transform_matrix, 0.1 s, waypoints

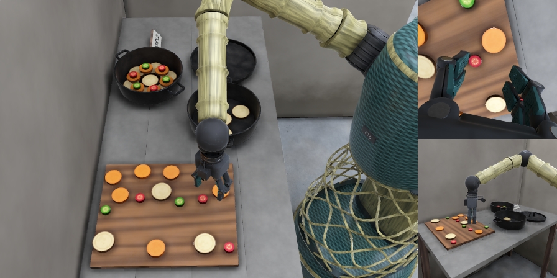R 689 -66 910, -1 0 -100, -50 87 0, 68. Base. Camera 993 575 1993, -26 -57 -78, -91 42 0
matrix: -0.867 -0.499 -0.007 0.689 -0.499 0.867 -0.003 -0.066 0.007 0.001 -1.000 0.910; gripper: 0.068
base: 0.000 0.000 0.000

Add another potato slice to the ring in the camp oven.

matrix: -0.918 -0.397 0.000 0.717 -0.397 0.918 -0.006 -0.025 0.002 -0.006 -1.000 0.895
